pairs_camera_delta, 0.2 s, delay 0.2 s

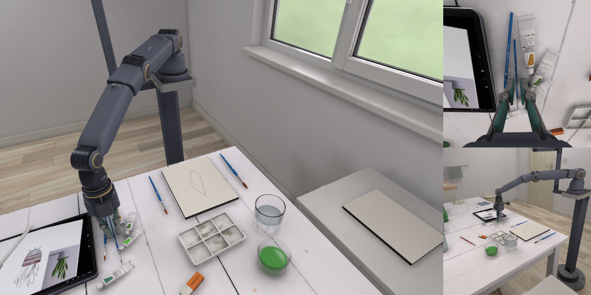R -290 220 682, 2 85 52, 86 -28 42, 11. Camera 600, 1 -82 -57

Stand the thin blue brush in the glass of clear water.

position x=+0 y=+8 z=+6
